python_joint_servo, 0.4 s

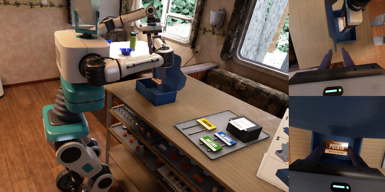R joints 100 5 -93 75 88 -86 67, 534 28 115, 22 1 -97, 6 -100 0, 94. L joints 105 33 -77 65 102 -102 -48, 568 194 254, 7 -25 -97, -99 -10 -5, 40. Torso joints 323. Base. Camera -179 -1020 628, 45 77 -45, 88 -46 11
right.servo_j([1.748, 0.091, -1.626, 1.318, 1.543, -1.493, 1.169])
right.gripper.move(0.094)
left.servo_j([1.828, 0.574, -1.343, 1.130, 1.786, -1.788, -0.833])
left.gripper.move(0.040)
torso.move(0.323)
base.move(0.000, 0.000, 0.000)

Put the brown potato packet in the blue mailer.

right.servo_j([1.733, -0.012, -1.621, 1.228, 1.529, -1.486, 1.183])
right.gripper.move(0.091)
left.servo_j([1.823, 0.578, -1.343, 1.136, 1.786, -1.783, -0.832])
torso.move(0.326)
